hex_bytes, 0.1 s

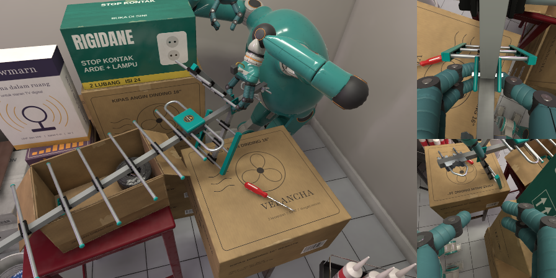R 62 459 1011, -4 68 -73, -99 -13 -7, 39, tips 0 -29 145, 12 27 146, -12 27 147. L 86 598 722, -36 87 -34, -59 7 81, 21, tips 0 19 145, 12 -19 146, -12 -18 146. Camera 865, 0 73 68, 100 0 0

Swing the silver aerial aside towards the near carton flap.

800800800800800800B0480080080080080080080080080082C7437FA7D381485BF5A800800800800800800800800800
